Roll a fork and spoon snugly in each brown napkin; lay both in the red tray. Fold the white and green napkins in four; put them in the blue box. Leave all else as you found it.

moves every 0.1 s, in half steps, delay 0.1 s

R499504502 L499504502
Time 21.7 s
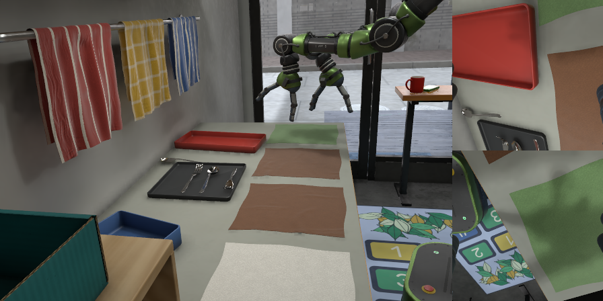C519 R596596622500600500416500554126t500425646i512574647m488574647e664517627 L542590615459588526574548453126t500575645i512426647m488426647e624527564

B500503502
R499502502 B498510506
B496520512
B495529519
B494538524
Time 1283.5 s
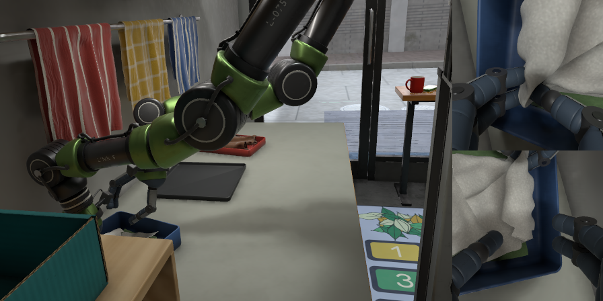C519 R433609459440578481423451541045t500468645i512531647m488530647e538545486 L412623438473590535580541457000t500506642i512493644m488492645e493540403

R537450491493494512500
R535450492492492510500
R527464494494494508500
hold
hold
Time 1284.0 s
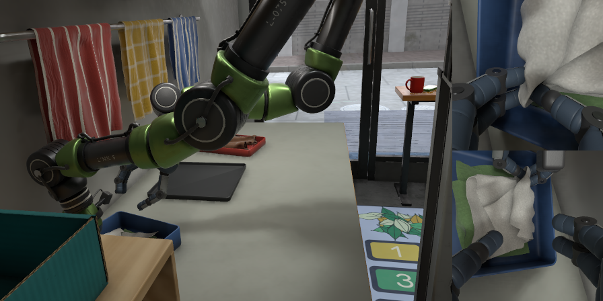C519 R440599457435572474425447540045t500468645i512531647m488530647e549550487 L412623438473590535580541457000t500506642i512493644m488492645e493540403

hold
hold
R502498501
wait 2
R500500502
hold
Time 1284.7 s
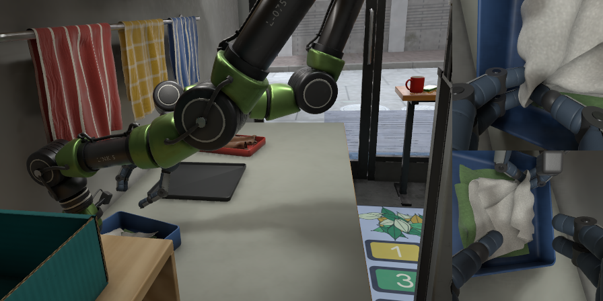C519 R440598457435571473425447540045t500468645i512531647m488530647e550550487 L412623438473590535580541457000t500506642i512493644m488492645e493540403

hold
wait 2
L500494502500500502500t500485492i500512495m500515493
L499492502501500504500t500495498i500504498m500506497
L499490502501500506500t500507503i500494502m500495501
L499490502503500505500t500511503i500491502m500492501
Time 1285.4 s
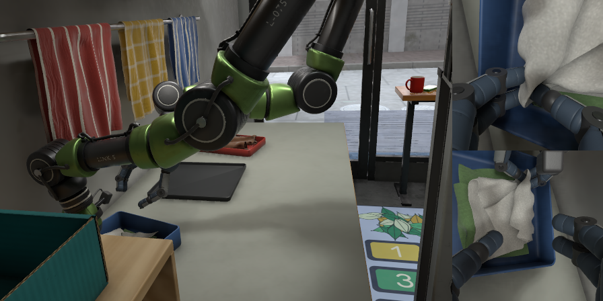C519 R440598457435571473425447540045t500468645i512531647m488530647e549550487 L412622438473590535580541457000t500506642i512492644m488492645e493540403

L499490502503500505500t500516503i500487502m500488501
L497488503503500505500t500509502i500493501m500493501
L493486506504500507500t500506501i500494501m500494501
L491486506504500509500t500503500i500496500m500496500
L489486507504500509500
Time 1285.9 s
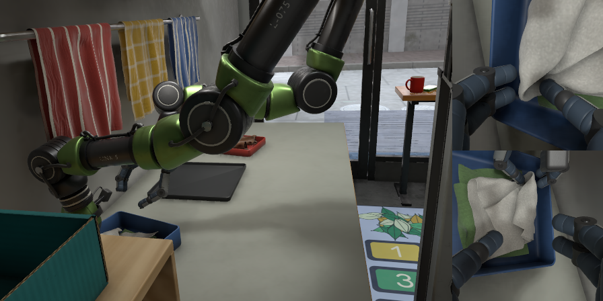C519 R440598457435571473425447540045t500468645i512531647m488530647e549550487 L411621439470588536579545458021t500520645i512482646m488482646e495541402

L489486507504500509500t500503500i500497500m500497500
L488486509504500509500i500498500m500497500
L488484509504500509500
L491480506504500507500m500497501
L497472503503500505500m500497501
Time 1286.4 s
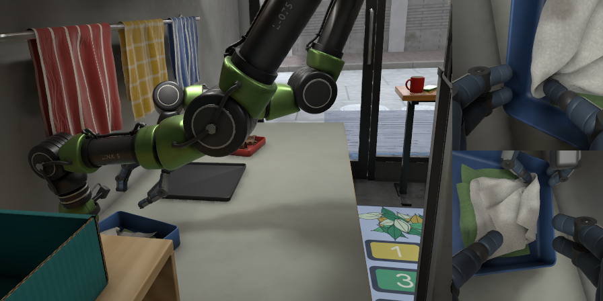C519 R440598457435571473425447540045t500468645i512531647m488530647e549550487 L408618441463584539575552459028t500523645i512477647m488479646e496542402

L500466502m500499500
L504462499503500503500
L519458492m500501500
L535452483506502501500
L548446478506504501500
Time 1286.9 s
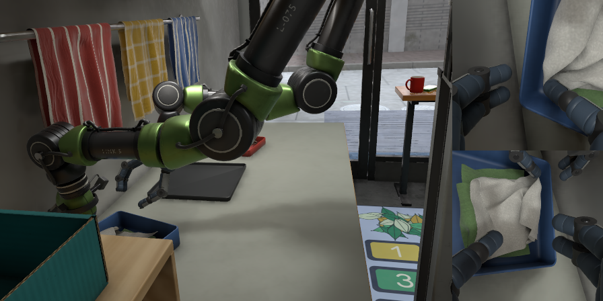C519 R440598457435571473425447540045t500468645i512531647m488530647e549550487 L407612441461583541574554460029t500524645i512477647m488476646e499544401

L554444475508506500500
L553444473508506500500
L552446475508504500500
L537462483
L522478491
